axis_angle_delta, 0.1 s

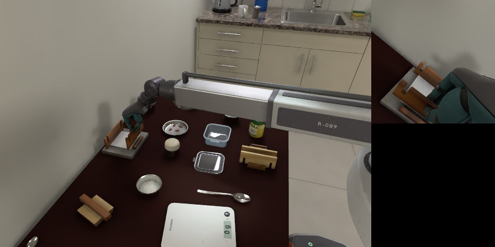R 922 -37 96, -4 1 -100, 99 11 -3, 4, tips 14 38 122, 23 57 122, 6 57 122, -8 29 64, -17 31 57. Base. Camera 366 697 768, 33 -74 -58, -92 -40 0

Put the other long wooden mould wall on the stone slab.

position: 0.0 -0.1 -0.4; rotation: 0.85 0.52 0.00 0.7; gripper: 0.0; thumb: 0.0 0.9 -0.3; index: 0.0 -0.3 0.0; middle: 0.0 -0.5 -0.2; ring: 0.0 0.0 -0.1; little: 0.1 0.0 0.1
base: 0.0 0.0 0.0
